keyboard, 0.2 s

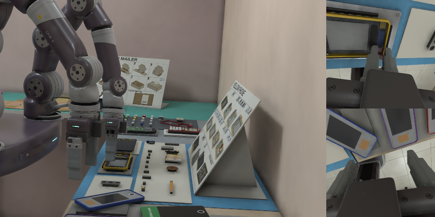R -168 333 964, 0 100 0, -18 0 -98, 94. L -144 415 1305, -1 97 -24, -5 -24 -97, 12. Base. Camera 455, 1 19 98, 100 -5 0

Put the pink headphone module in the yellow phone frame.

L> a1 f2 s1 q1 j1 x2
